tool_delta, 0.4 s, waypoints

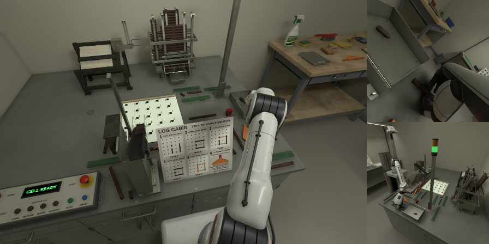R 512 842 735, 9 98 -18, 90 0 44, 3, tips 24 48 154, 26 83 156, 9 62 105, -14 57 94, -30 56 84. Base. Head -12 47. Camera 1642, 0 73 68, 100 0 0

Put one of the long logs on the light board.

R500499501500500500497t501506497i501494498m500500492r500500493l501501494 E501500
